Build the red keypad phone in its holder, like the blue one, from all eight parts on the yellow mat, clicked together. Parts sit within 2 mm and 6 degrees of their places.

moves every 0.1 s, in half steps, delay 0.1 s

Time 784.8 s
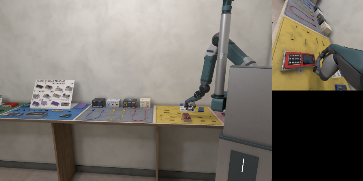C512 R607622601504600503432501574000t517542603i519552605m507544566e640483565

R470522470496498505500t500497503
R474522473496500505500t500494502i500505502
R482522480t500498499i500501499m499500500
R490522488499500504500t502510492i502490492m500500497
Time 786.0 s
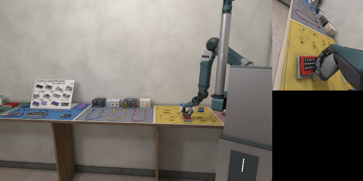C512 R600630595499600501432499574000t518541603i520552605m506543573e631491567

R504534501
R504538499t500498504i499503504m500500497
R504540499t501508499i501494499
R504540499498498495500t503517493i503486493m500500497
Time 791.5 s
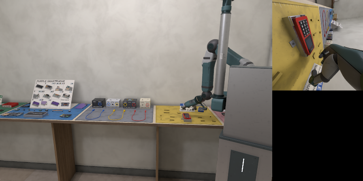C512 R610622616514574565402500520032t516515608i516580609m506543574e636494573

R501426498
R501428498
R502438501
R502454501
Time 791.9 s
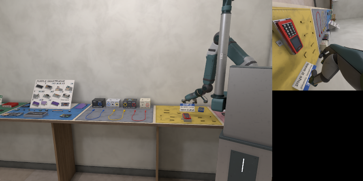C512 R610608616513574565402500520032t516515608i516580609m506543574e642481564

R501470503
R500486500
R500496500
hold
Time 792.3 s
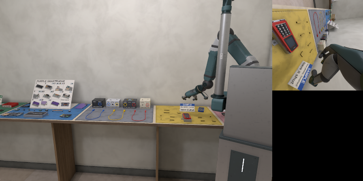C512 R610602616514574565402500520032t516515608i516580609m506543574e646476559

hold
hold
hold
hold
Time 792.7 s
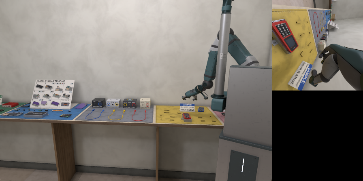C512 R610602616514574565402500520032t516515608i516580609m506543574e646476559

hold
hold
hold
hold
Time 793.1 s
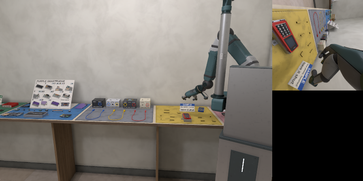C512 R610602616514574565402500520032t516515608i516580609m506543574e646476559

done
